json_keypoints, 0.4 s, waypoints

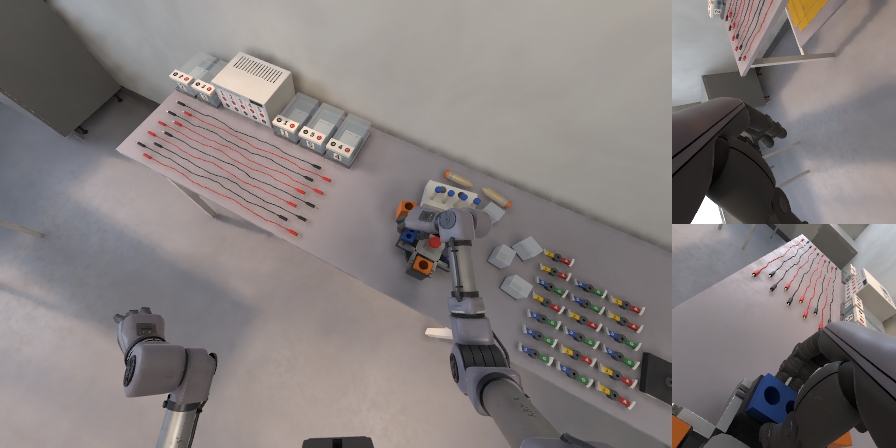R 488 -249 116, 3 -1 -100, 51 86 0, 37, tips 15 19 125, 23 72 126, 5 71 125, -12 43 56, -28 40 51. L 189 449 262, -34 69 -63, -94 -21 27, 96, tips 15 12 123, 26 -105 124, 5 -106 125, -16 -106 122, -40 -102 103. Base. Camera 216 -2 917, 36 -1 -93, -3 -100 0
{"right": {"points": [484.8, -248.0, 236.2, 473.2, -274.1, 116.2, 502.6, -224.8, 116.3], "thumb": [15.1, 19.1, 124.5], "index": [22.7, 71.8, 125.5], "middle": [5.0, 71.1, 124.5], "ring": [-11.8, 42.7, 55.6], "little": [-27.7, 39.9, 51.1]}, "left": {"points": [230.1, 365.5, 337.8, 134.7, 436.3, 277.5, 243.5, 461.0, 245.7], "thumb": [15.0, 12.0, 123.1], "index": [25.9, -105.5, 124.4], "middle": [5.0, -106.2, 125.3], "ring": [-16.1, -106.4, 121.7], "little": [-39.7, -102.0, 103.2]}, "base": [0.0, 0.0, 0.000]}

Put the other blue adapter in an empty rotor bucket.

{"right": {"points": [484.3, -248.4, 236.0, 469.6, -279.3, 116.0, 504.5, -220.5, 116.1], "thumb": [15.1, 15.0, 124.5], "index": [23.8, 78.4, 125.5], "middle": [5.0, 78.0, 125.5], "ring": [-11.7, 41.6, 61.0], "little": [-27.7, 38.8, 55.3]}, "left": {"points": [229.9, 365.9, 338.5, 134.5, 436.3, 277.8, 243.3, 460.9, 246.1]}, "base": [-0.1, 0.3, 0.000]}
